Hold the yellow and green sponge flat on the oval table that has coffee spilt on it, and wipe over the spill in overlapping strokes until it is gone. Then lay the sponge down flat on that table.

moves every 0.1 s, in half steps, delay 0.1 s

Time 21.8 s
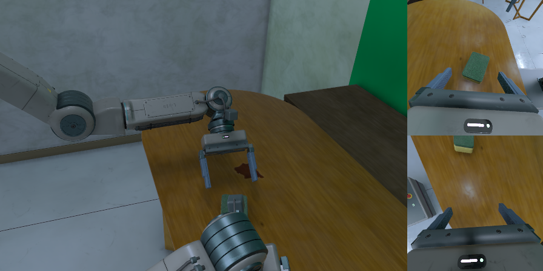C533 R525643348521590538597477502110e434630300 L522649420517566427403500477110e425608433

hold
L498510487
L499524470
L502546448
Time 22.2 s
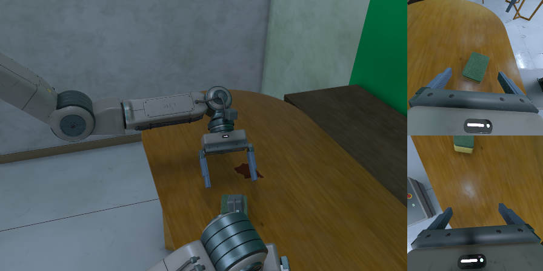C533 R525643348521590538597477502110e434630300 L522650419517566427403500477110e425608432

L504558436500498500500
L505558441
L503548453500498500487
L502530473
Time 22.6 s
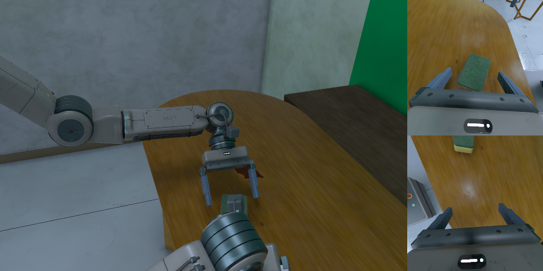C533 R525643348521590538597477502110e434630300 L523659410518565426403500476110e426609427

L500516487
L499506496
hold
hold
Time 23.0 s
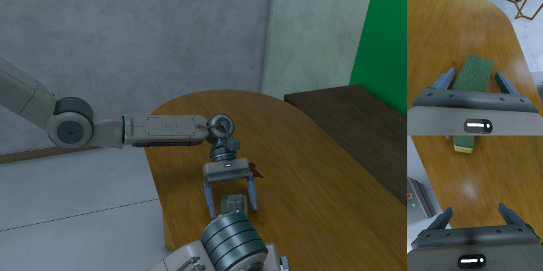C533 R525643348521590538597477502110e434630300 L523663408518565427403500476097e427608426

L498496499500500500460
L498498499500500500460
L497498501500500500460
L496498501500500500490
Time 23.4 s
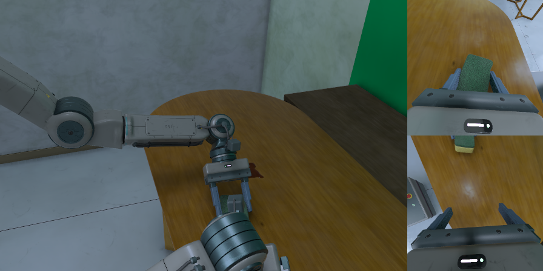C533 R525643348521590538597477502110e434630300 L523663407518565427403500476048e427608426

L496500501500500500493
hold
L498502499500500500490
hold
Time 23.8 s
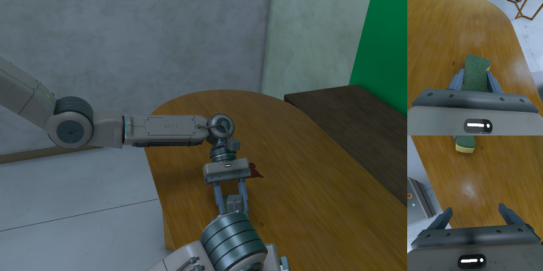C533 R525643348521590538597477502110e434630300 L523663408518565427403500476049e427608426

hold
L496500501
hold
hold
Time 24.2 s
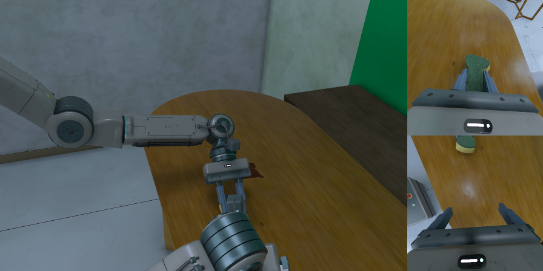C533 R524643348521590538597477502110e434630300 L523662408518565426403500476035e427608426

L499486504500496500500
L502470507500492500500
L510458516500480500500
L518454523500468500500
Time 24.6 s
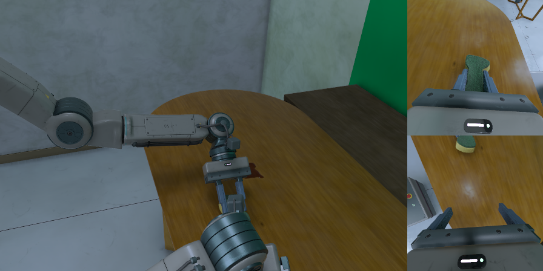C533 R525643348521590538597477502110e434630300 L524660408520565427404500474035e425610426

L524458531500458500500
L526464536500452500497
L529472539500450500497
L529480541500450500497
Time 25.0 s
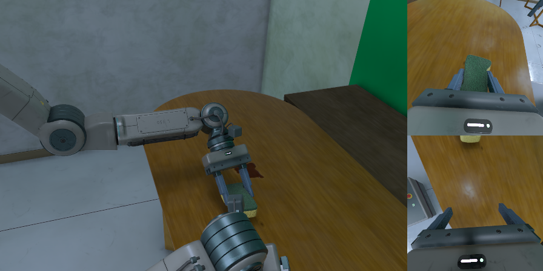C533 R525643348521590538597477502110e434630300 L528654413536566434412500452056e420615425

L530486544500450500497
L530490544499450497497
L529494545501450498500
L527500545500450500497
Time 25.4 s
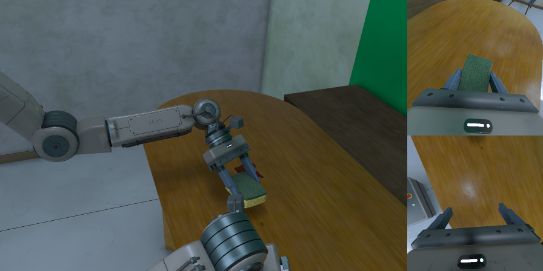C533 R525643348521590538597477502110e434630300 L533652420553565446429500429065e416618424

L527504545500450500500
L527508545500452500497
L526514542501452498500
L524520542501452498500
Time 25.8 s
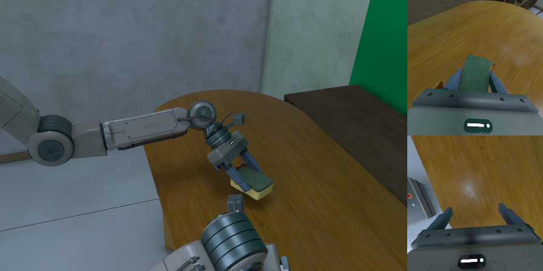C533 R525643348521590538597477502110e434630300 L538653428566566463451499413061e414619423

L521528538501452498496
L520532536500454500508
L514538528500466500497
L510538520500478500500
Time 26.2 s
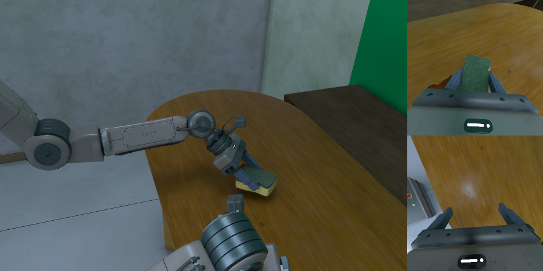C533 R525643348521590538597477502110e434630300 L542658434573565482476499403058e414620420

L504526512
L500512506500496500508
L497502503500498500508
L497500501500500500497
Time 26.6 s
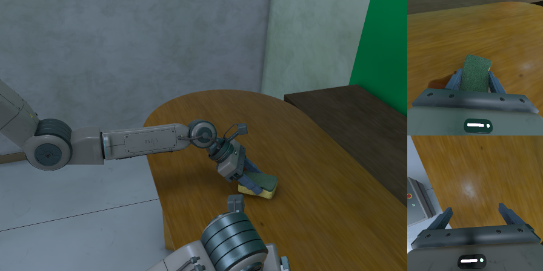C533 R525643348521590538597477502110e434630300 L543663436575565486483499402056e414620420

hold
hold
L497500501500500500496
L497498501500500500508
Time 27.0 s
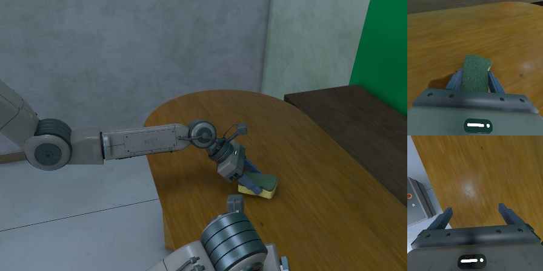C533 R525643348521590538597477502110e434630300 L543663436575565486483499402054e414620420

L497498501500500500497
hold
hold
hold
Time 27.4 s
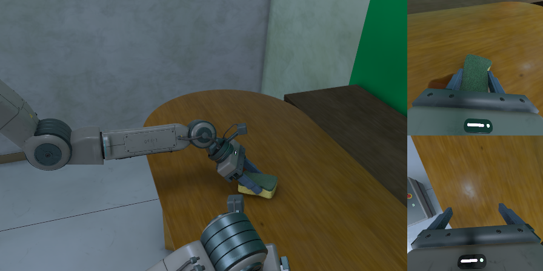C533 R525643348521590538597477502110e434630300 L543663436575565486483499402055e414620420

L498498499
L498500499502500501497
hold
hold
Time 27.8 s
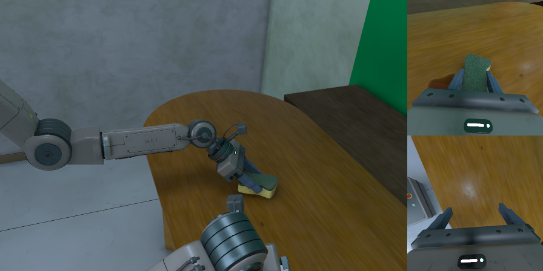C533 R525643348521590538597477502110e434630300 L543663436575565487483500402050e414620420

L498500499500500500500
hold
hold
L499500504500500500497
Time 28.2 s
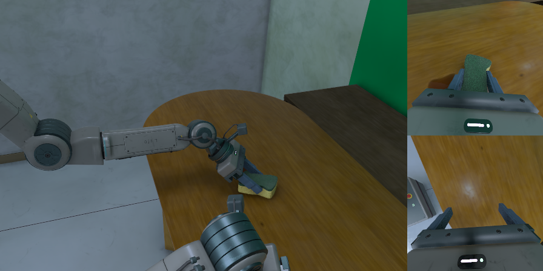C533 R525643348521590538597477502110e434630300 L543663436575565487483500402050e414620420

L502502526
L507506551
L511506582
L514506599500500500497
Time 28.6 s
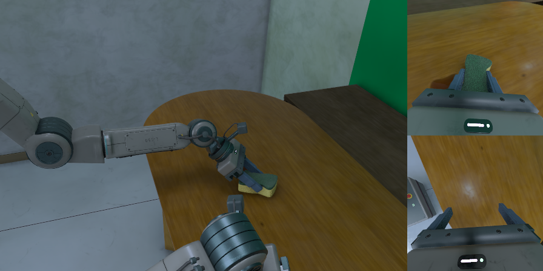C533 R524643347521590538597477501110e434630300 L544663440575565487483500402048e416618425

L516504613
L516504613499500502497
L514504610
L509504602502500501497
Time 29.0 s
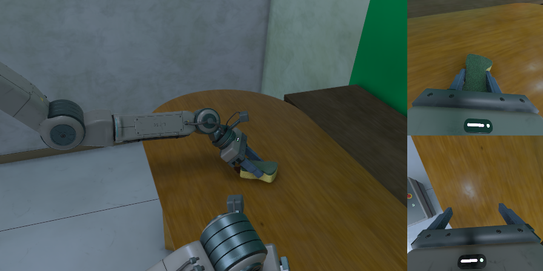C533 R524643347521590538597477501110e434630300 L546663457575565486482499402045e422610437

L490504581
L471504551
L459504510
L459504470501500503497
